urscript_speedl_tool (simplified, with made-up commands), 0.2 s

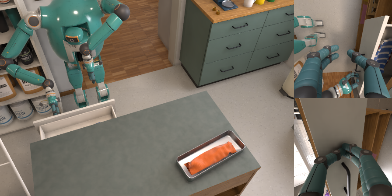R -577 1326 980, 31 47 -82, -16 88 44, 0, tips 0 -2 143, 12 5 146, -12 6 146. L -360 1197 1197, 3 100 -7, 33 -8 -94, 20, tips 0 19 145, 12 -18 147, -12 -18 146. Base. Camera 2101, -1 76 66, 100 1 0

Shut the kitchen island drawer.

right: speedl(in_tool([0.004, -0.044, 0.083, 0.04, 0.01, -0.02]), a=5)
right: rq_move(255)
right: set_thumb([0.000, 0.000, 0.000])
right: set_index([0.000, 0.000, 0.000])
right: set_middle([0.000, 0.000, 0.000])
left: speedl(in_tool([0.000, 0.000, 0.000, 0.00, 0.00, 0.00]), a=5)
left: rq_move(214)
left: set_thumb([0.000, 0.000, 0.000])
left: set_index([0.000, 0.000, 0.000])
left: set_middle([0.000, 0.000, 0.000])
set_base([0.000, 0.000, 0.00])
